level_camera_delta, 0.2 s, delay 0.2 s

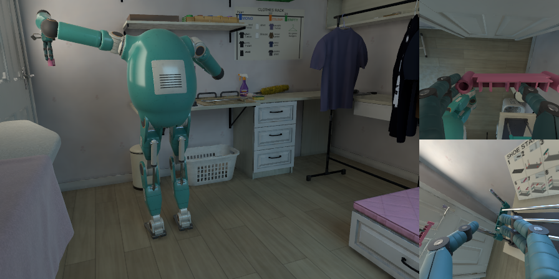R -379 -24 2266, -85 42 31, 53 64 56, 36, tips 0 -27 145, 12 26 147, -12 26 147. L -954 -61 1852, 1 100 1, -34 0 94, 99, tips 0 59 146, 12 -57 147, -12 -58 147. Base. Camera 1067, -1 24 97, 100 2 0

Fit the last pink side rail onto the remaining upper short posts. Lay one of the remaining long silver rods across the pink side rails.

R536541472447527480501t500500500i500500500m500500500 L500500500500500500485t500469498i500522500m500526500 B500500500
